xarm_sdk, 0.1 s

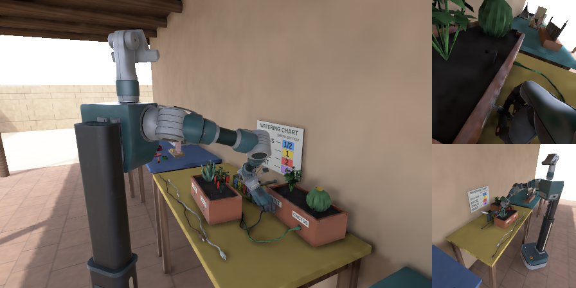R 482 -450 28, 25 -25 -94, -73 -69 -1, 2, tips 18 34 107, 18 58 107, 6 45 63, -10 43 55, -22 42 51. Base. Camera -608 -580 626, 91 35 -23, 36 -93 -1
arm.set_servo_cartesian([482.2, -449.6, 27.7, -179.4, -20.5, -46.7])
arm.set_gripper_position(18)
arm.move_thumb(17.8, 34.3, 106.6)
arm.move_index(18.4, 57.9, 107.5)
arm.move_middle(6.3, 45.0, 62.6)
arm.move_ring(-9.8, 42.8, 55.5)
arm.move_little(-21.6, 41.5, 50.9)
base.move(0.0, 0.0, 0.0)

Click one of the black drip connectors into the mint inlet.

arm.set_servo_cartesian([481.8, -451.9, 32.0, -179.4, -20.5, -46.8])
arm.set_gripper_position(0)
arm.move_thumb(19.4, 41.0, 104.1)
arm.move_index(19.9, 49.4, 102.7)
arm.move_middle(6.4, 45.0, 62.8)
arm.move_ring(-9.9, 43.1, 55.1)
arm.move_little(-21.2, 41.6, 51.2)
